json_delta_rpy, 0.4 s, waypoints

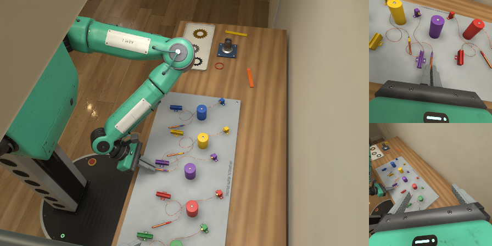R 559 -383 417, 50 58 -64, 82 -55 15, 110. L 405 -15 23, 70 2 -72, 3 -100 1, 4. Camera 649 -446 995, -14 54 -83, 98 19 -4

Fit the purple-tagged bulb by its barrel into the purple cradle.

{"right": {"position": {"x": 0.0, "y": -0.1, "z": 0.0}, "rotation": {"roll": -0.1, "pitch": -0.1, "yaw": 0.0}}, "left": {"position": {"x": -1.1, "y": 1.7, "z": 25.3}, "rotation": {"roll": 8.5, "pitch": 0.2, "yaw": -1.1}, "grip": 0.00}}
